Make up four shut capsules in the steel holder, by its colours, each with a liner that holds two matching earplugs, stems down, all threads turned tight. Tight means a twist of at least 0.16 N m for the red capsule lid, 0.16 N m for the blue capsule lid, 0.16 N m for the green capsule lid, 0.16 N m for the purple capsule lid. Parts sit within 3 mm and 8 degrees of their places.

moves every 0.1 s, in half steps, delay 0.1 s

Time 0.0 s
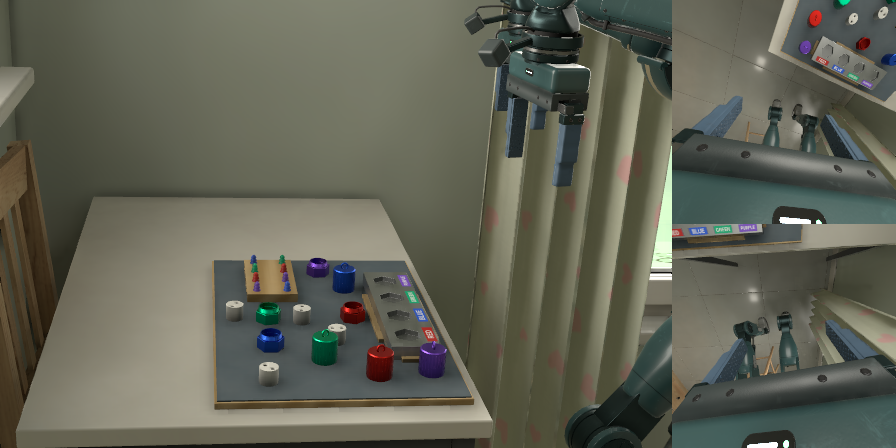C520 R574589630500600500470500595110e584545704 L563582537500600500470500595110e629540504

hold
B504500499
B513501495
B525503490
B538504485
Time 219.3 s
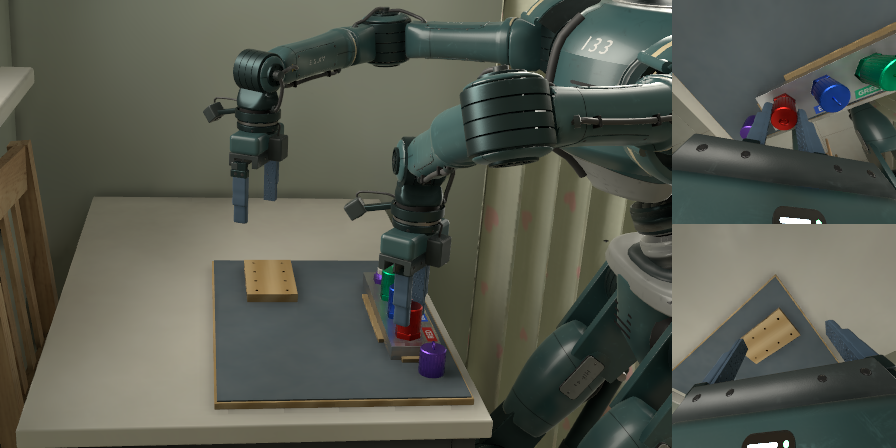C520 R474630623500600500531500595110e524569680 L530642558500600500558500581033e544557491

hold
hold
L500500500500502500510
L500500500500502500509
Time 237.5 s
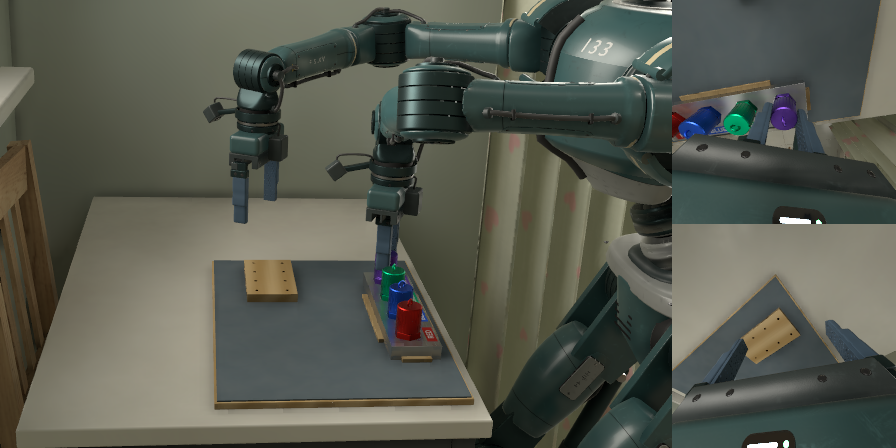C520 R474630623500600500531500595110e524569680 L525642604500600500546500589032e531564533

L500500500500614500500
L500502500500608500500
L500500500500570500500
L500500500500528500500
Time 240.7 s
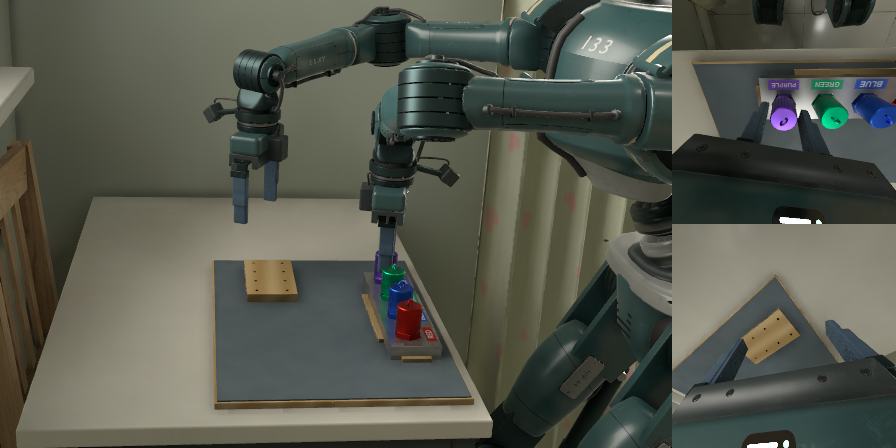C520 R474630623500600500531500595110e524569680 L525642604500600500499500400041e531563533

L500500500500386500500
L500500500500386500500
L500500500500386500500
L500500500500394500474
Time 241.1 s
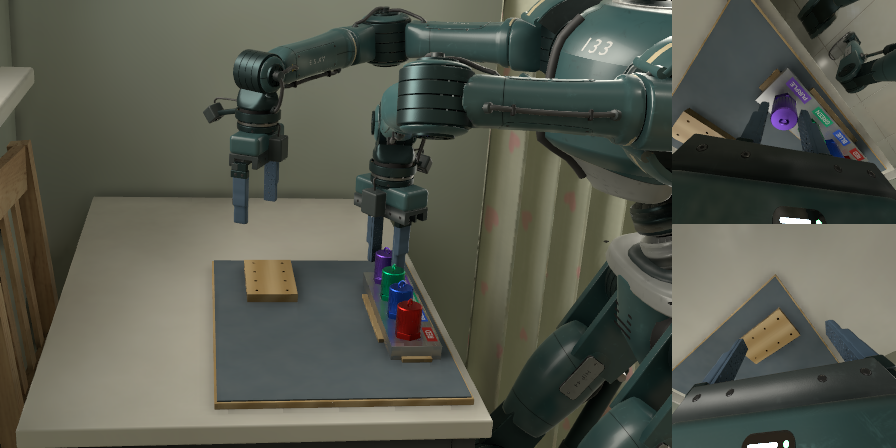C520 R474630623500600500531500595110e524569680 L524642604500600500573500431041e531562533

L500500500500432500500
L500500500502482499500
L500500500500542500500
L500500500500588500500
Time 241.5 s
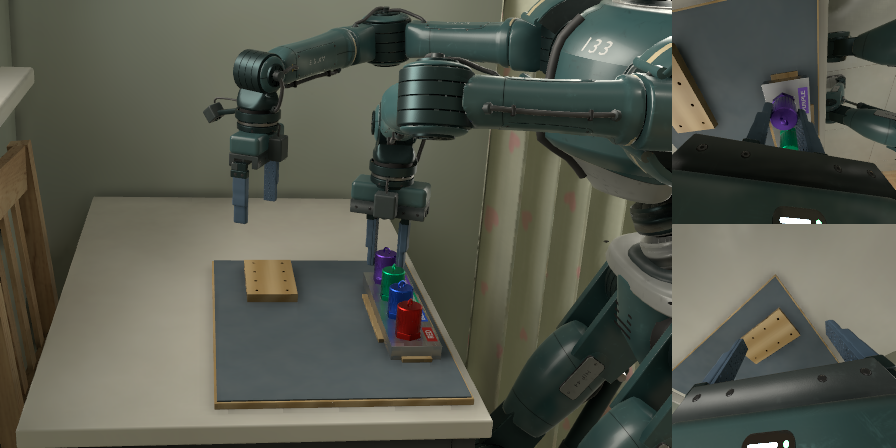C520 R474630623500600500531500595110e524569680 L524642604500600500596500474033e531562533

L500500500500610500500
L500500500500614500500
L500500500500614500500
L500500500500616500500
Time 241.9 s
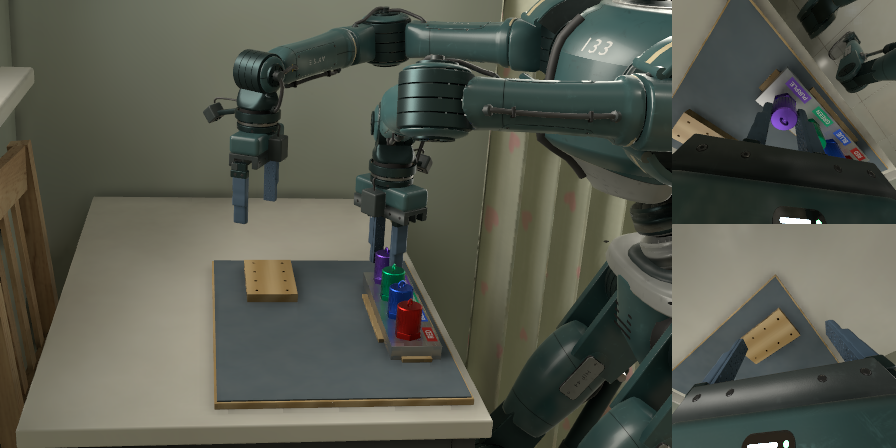C520 R474630623500600500531500595110e524569680 L524642604500600500556500417033e531563533

L500500500500616500500
L500500500500614500500
L500500500500614500500e498496501
L500500500500616500500
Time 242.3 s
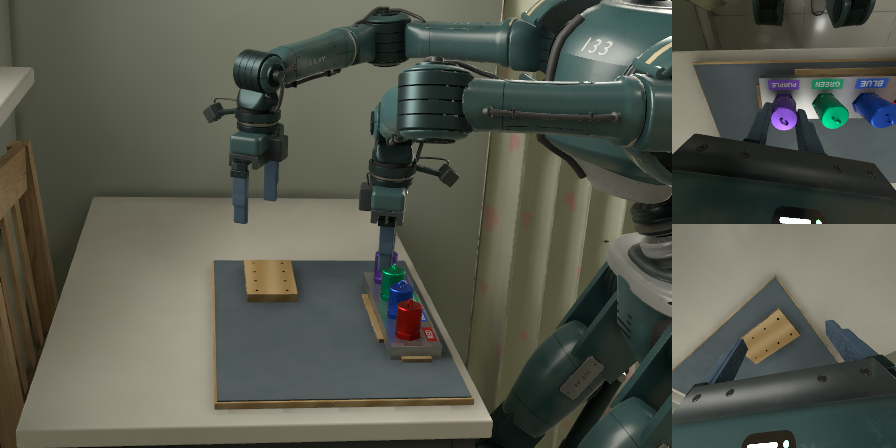C520 R474630623500600500531500595110e524569680 L524642604500600500478500402033e531563533

L500500500501616502500
L500500500501614502500
L500500500500614500500
L500500500500616500500
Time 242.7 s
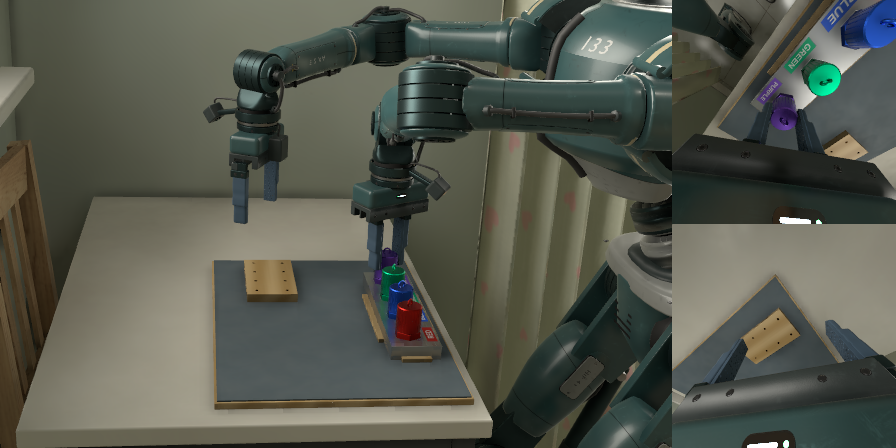C520 R474630623500600500531500595110e524568680 L525642604500600500414500449033e531563533

L500500500500616500500
L500500500501616502500
L500500500500616500500
L500500500500616500500
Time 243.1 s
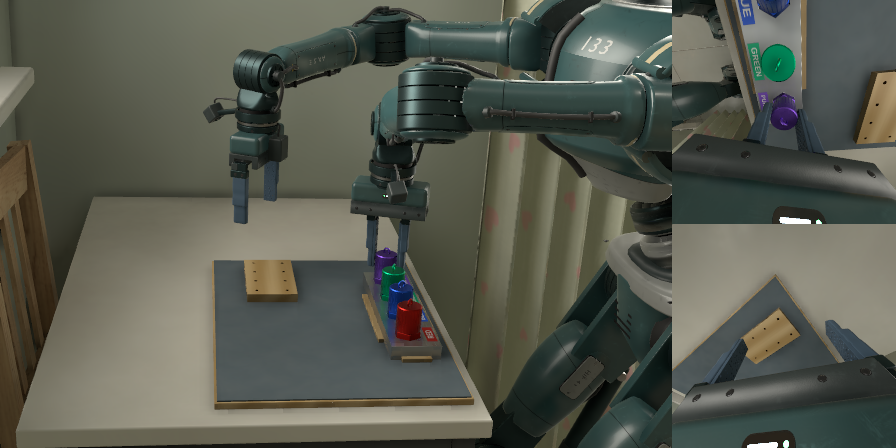C520 R474630623500600500531500595110e524568680 L525642604500600500408500539033e531564533

L500500500500614500500
L500500500501614502500
L500500500501614502500
L498500501500616500500
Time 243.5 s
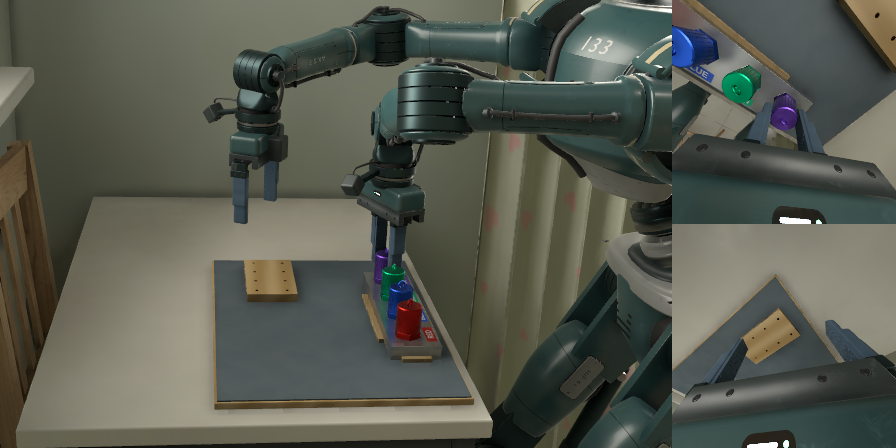C520 R474630623500600500531500595110e524568680 L525642604500600500456500590033e531564533

L498500501500616500500
L498500501500614500500
L498500501501614502500
L500500500501616502500
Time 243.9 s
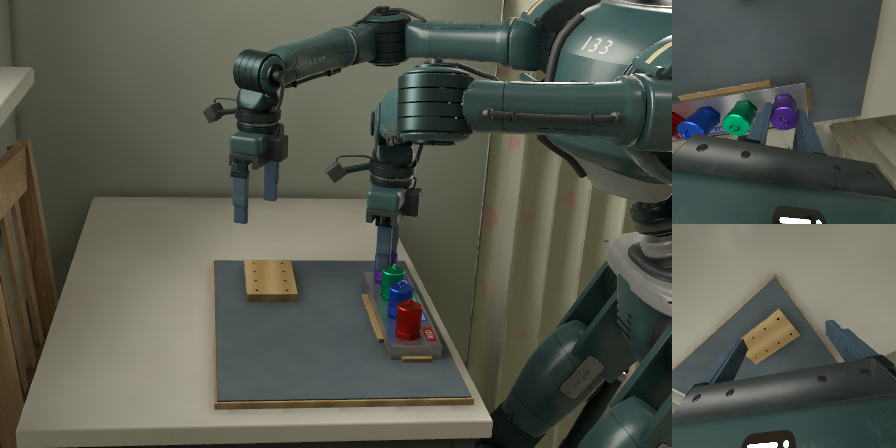C520 R474630623500600500531500595110e524568680 L525642604500600500546500589033e531564533

L500500500501614502500
L498500501500608500500
L498500501500570500500
hold
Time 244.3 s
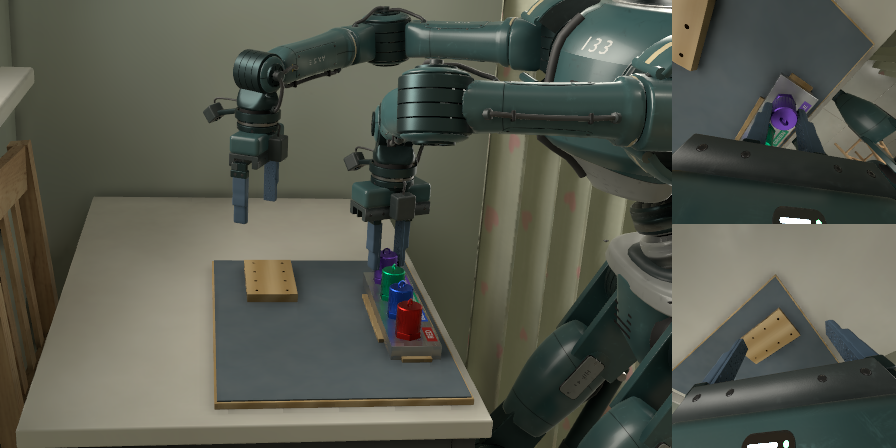C520 R474630623500600500531500595110e524568680 L525642604500600500595500532033e531564533

hold
hold
L500500500500498500510
L500500500500490500508
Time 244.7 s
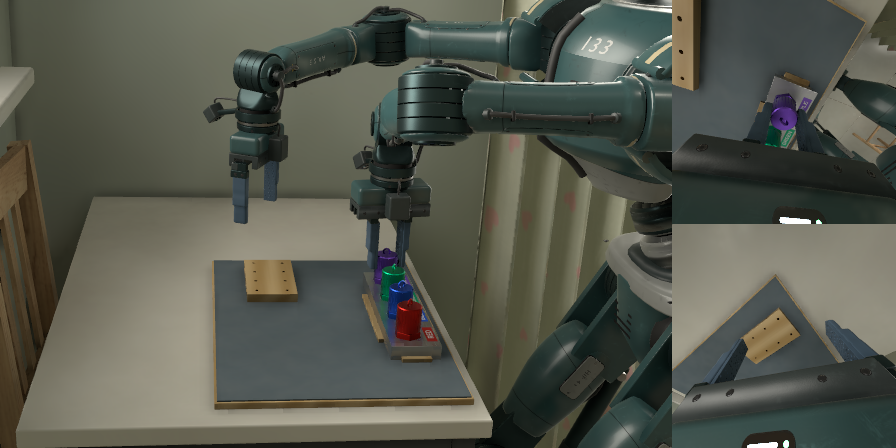C520 R474630623500600500531500595110e524568680 L525642604500600500596500527033e531564533

L500500500500454500500
L500500500500414500500e499496503
L500502500500394500500
L500500500500390500500
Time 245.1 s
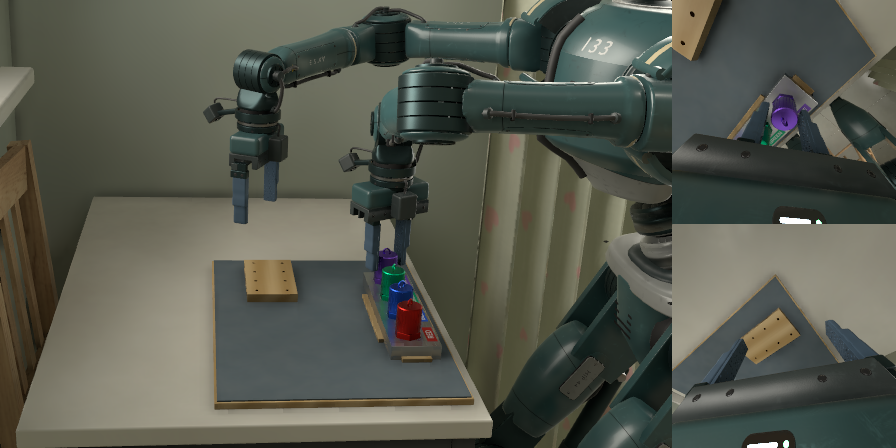C520 R474630623500600500531500595110e524569680 L524642604500600500577500563041e531564533

L501500502500388500500
L500500500500388500500
L500500500500388500500
L500500500500390500500
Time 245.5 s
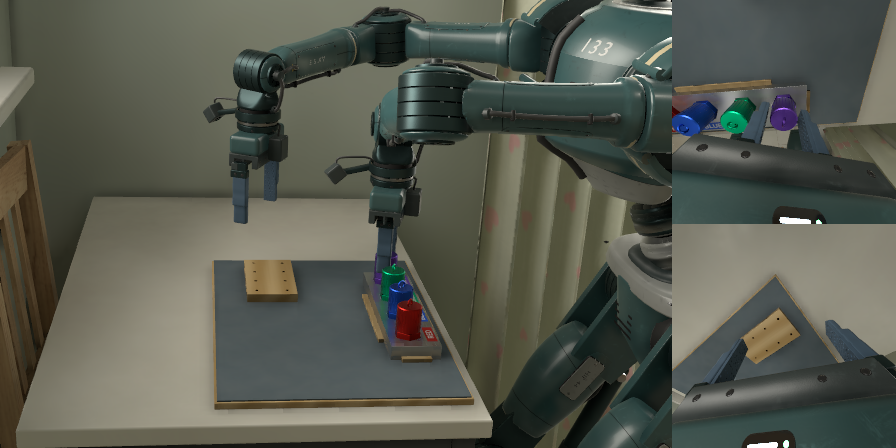C520 R474630623500600500531500595110e524569680 L524642604500600500508500600041e531564533

L500500500500390500500e498496501
L500500500500388500500
L500500500500388500500
L500500500502390499500
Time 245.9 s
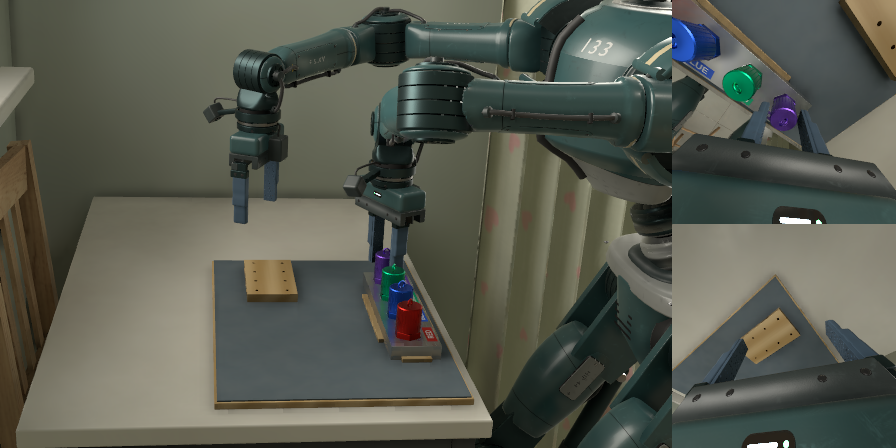C520 R474630623500600500531500595110e524569680 L524642604500600500434500575041e531564533

L500500500500390500500
L500500500500390500500
L500500500500390500500e498496501
L500500500500388500500
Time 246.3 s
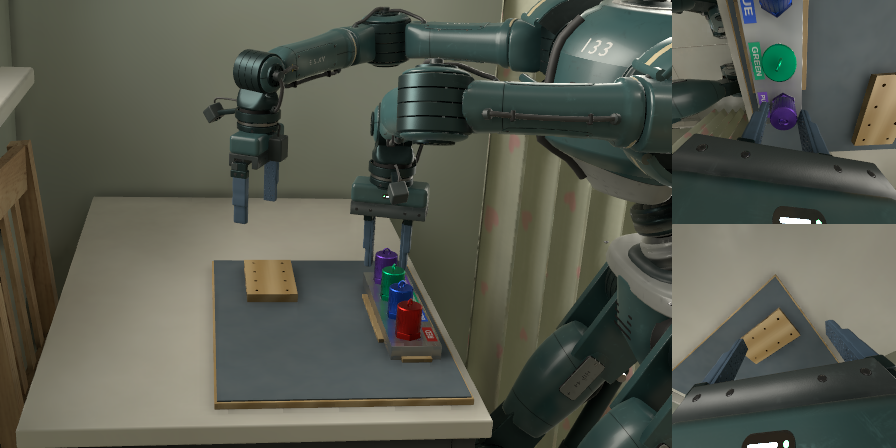C520 R474630623500600500531500595110e524569680 L524642604500600500400500497041e531564533

L500500500500390500500
L500500500500390500500
L500500500500390500500
L500500500500388500500e499496503
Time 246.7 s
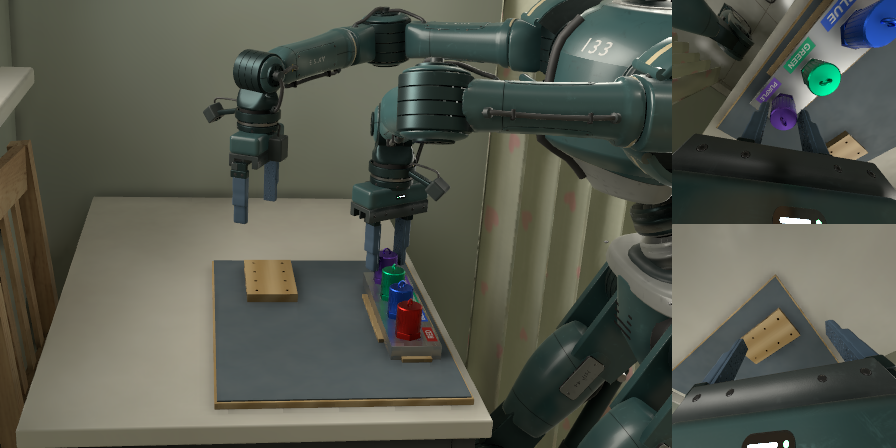C520 R474630623500600500531500595110e524569680 L524642604500600500432500426041e531564533

L500500500500388500500
L500500500500396500475
L500500500500434500500
L500500500500484500500
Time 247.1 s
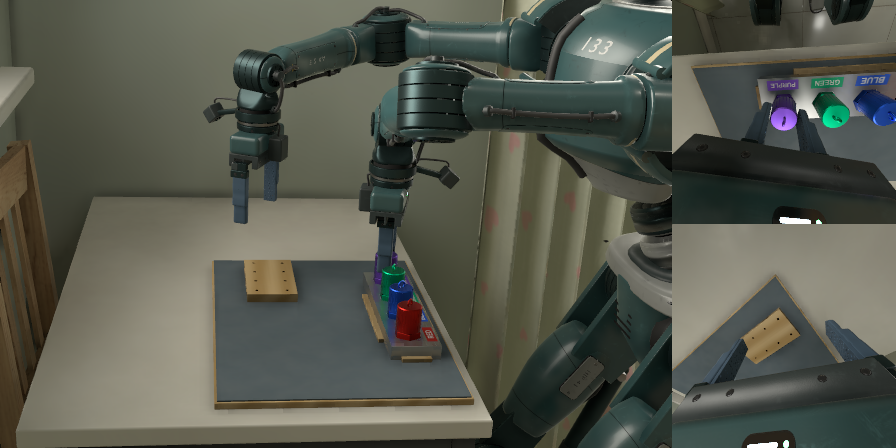C520 R474630623500600500531500595110e524569680 L524642604500600500494500400033e531563533

L500500500500540500500
L500500500500584500500
L500500500500604500500
L500500500500608500500
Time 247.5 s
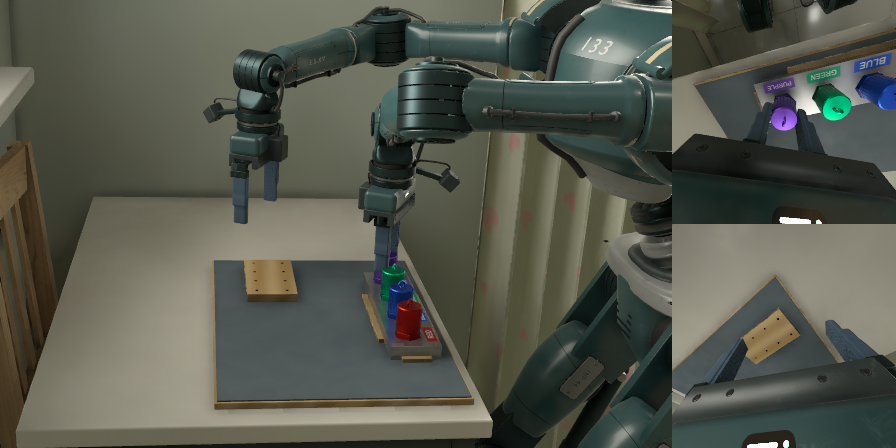C520 R474630623500600500531500595110e524569680 L524642604500600500449500414033e531564533

L500500500500608500500
L500500500500608500500
L500500500500610500500
L500500500500608500500
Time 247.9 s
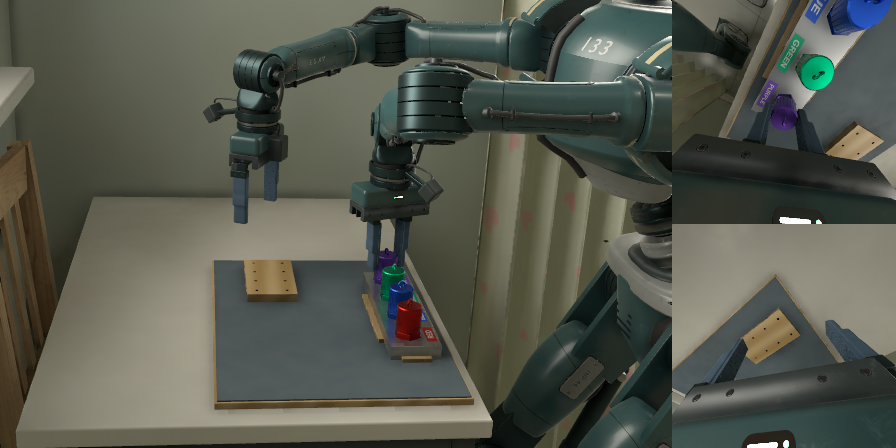C520 R474630623500600500531500595110e524569680 L525642604500600500406500465033e531564533

L500500500500608500500
L500500500500608500500
L500500500500608500500
L500500500501608502500
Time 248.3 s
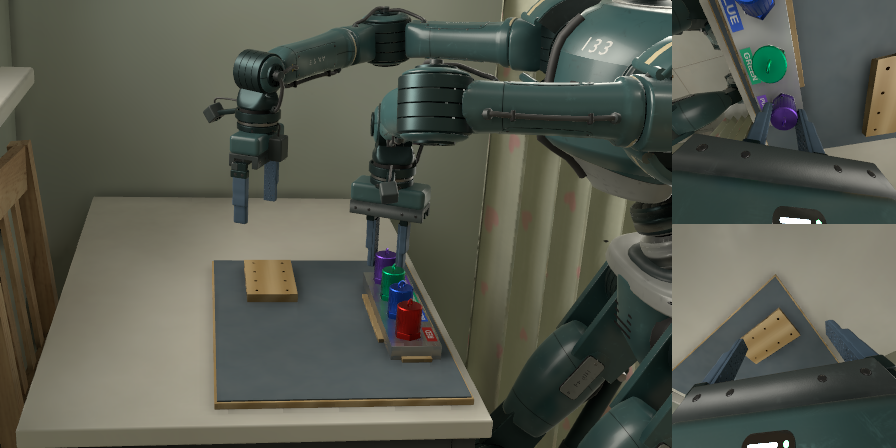C520 R474630623500600500531500595110e524569680 L525642604500600500409500541033e531564533

L500500500501608502500
L500500500500610500500
L498500501500610500500
L498500501500608500500
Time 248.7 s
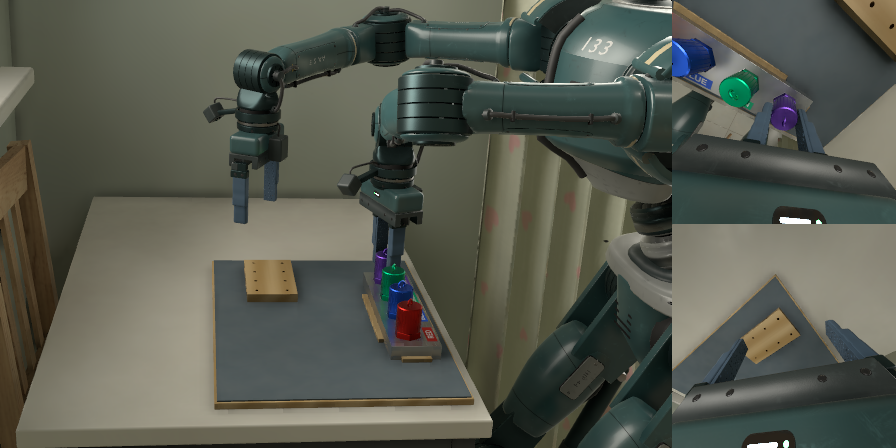C520 R474630623500600500531500595110e524569680 L525642604500600500473500596033e531564533

L498500501500608500500
L498500501501606502500
L500500500501592502500
L498500501501578502500
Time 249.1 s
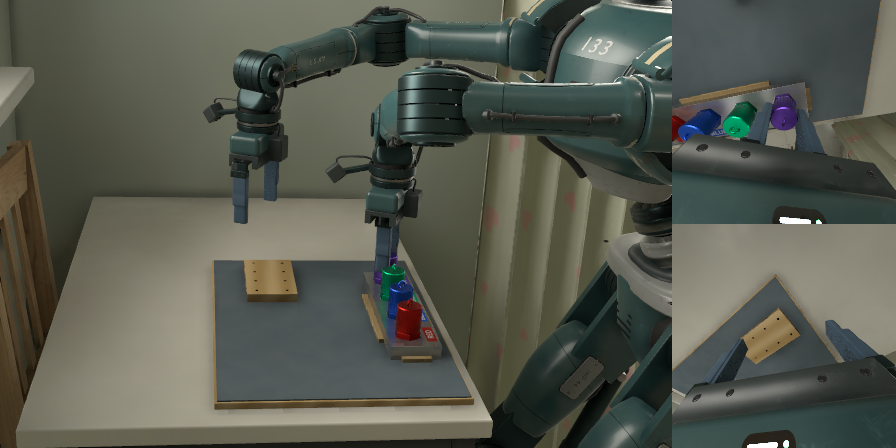C520 R474630623500600500531500595110e524569680 L525642604500600500538500592033e531564533

L498500501500562500500
L498500501500550500500
L500500500500530500500
hold
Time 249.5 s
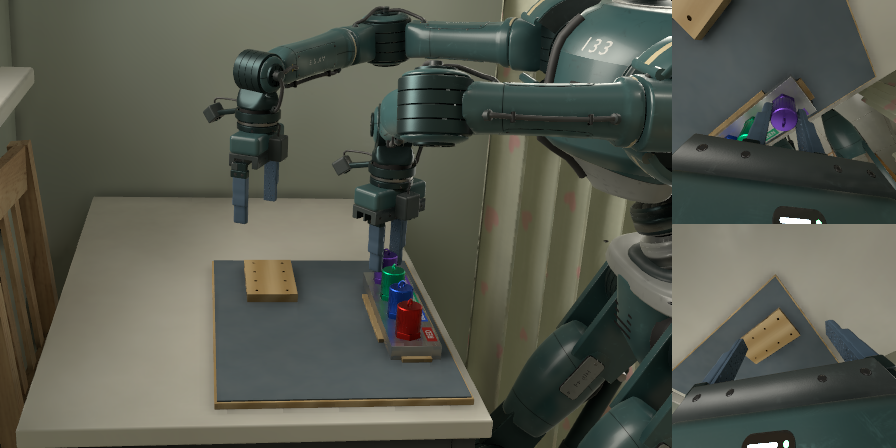C520 R474630623500600500531500595110e524569680 L524642604500600500573500569033e531564533

L502500499
hold
L502500499500504500500
L502500499500516500500
L502500499500530500500
